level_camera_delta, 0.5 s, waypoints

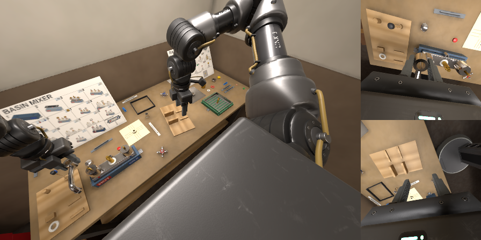R 3 410 385, 0 100 0, 41 0 -91, 57. L -425 473 151, -1 100 0, 77 0 64, 33. Base. Camera 643, 0 79 61, 100 0 0

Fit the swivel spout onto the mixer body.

R500500500 L612487548500500499490 B500500500
